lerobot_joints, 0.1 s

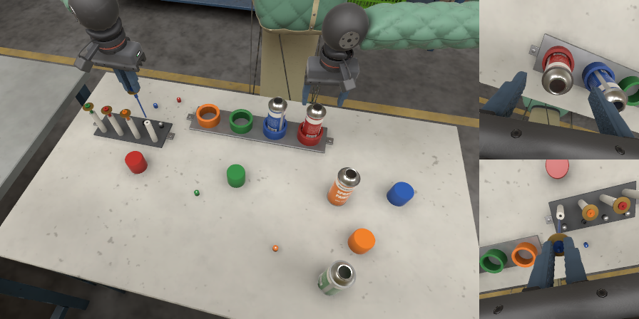R joints 108 73 -98 115 -82 96 -129, 657 -449 240, 0 0 -100, -15 -99 0, 13. L joints 95 36 -88 119 -84 92 -97, 632 38 194, 0 0 -100, 0 -100 0, 80. Torso joints 650. Base. Camera 1180 -114 764, -52 -7 -85, -9 100 -3
{"right_j1.pos": 108.0, "right_j2.pos": 73.3, "right_j3.pos": -97.9, "right_j4.pos": 115.0, "right_j5.pos": -81.7, "right_j6.pos": 95.7, "right_j7.pos": -129.5, "right_grip.pos": 12, "left_j1.pos": 95.3, "left_j2.pos": 36.1, "left_j3.pos": -88.2, "left_j4.pos": 119.0, "left_j5.pos": -84.2, "left_j6.pos": 92.2, "left_j7.pos": -96.8, "left_grip.pos": 73, "t1.pos": 650.3, "forward.pos": 0.0, "left.pos": 0.0, "turn_left.pos": 0.0}

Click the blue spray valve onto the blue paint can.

{"right_j1.pos": 110.8, "right_j2.pos": 71.0, "right_j3.pos": -97.0, "right_j4.pos": 115.6, "right_j5.pos": -78.8, "right_j6.pos": 98.2, "right_j7.pos": -126.4, "right_grip.pos": 0, "left_j1.pos": 95.6, "left_j2.pos": 35.2, "left_j3.pos": -88.0, "left_j4.pos": 112.4, "left_j5.pos": -84.1, "left_j6.pos": 93.0, "left_j7.pos": -102.5, "left_grip.pos": 73, "t1.pos": 651.7, "forward.pos": 0.0, "left.pos": 0.0, "turn_left.pos": 0.0}
